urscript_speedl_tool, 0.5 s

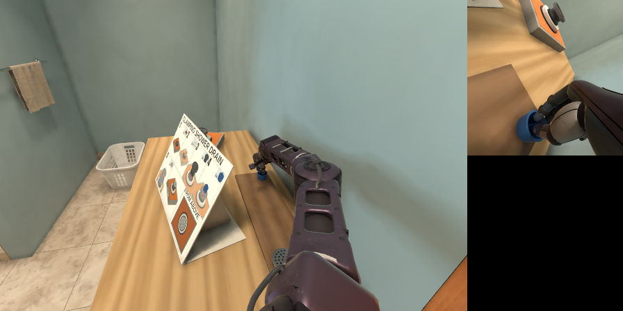R 112 474 719, 23 96 17, -38 -7 92, 3, tips 13 32 104, 20 46 106, 5 48 105, -8 33 51, -17 33 46. Base. Head -62 29. Camera 525, 0 49 87, 100 0 0

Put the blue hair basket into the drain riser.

speedl(in_tool([-0.014, 0.003, -0.046, 0.00, 0.00, 0.00]), a=5)
rq_move(255)
set_thumb([0.000, 0.000, 0.000])
set_index([0.000, 0.000, 0.000])
set_middle([0.000, 0.000, 0.000])
set_ring([-0.001, 0.001, -0.006])
set_little([-0.001, 0.000, -0.003])
set_base([0.000, 0.000, 0.000])
set_head([0.00, 0.00])
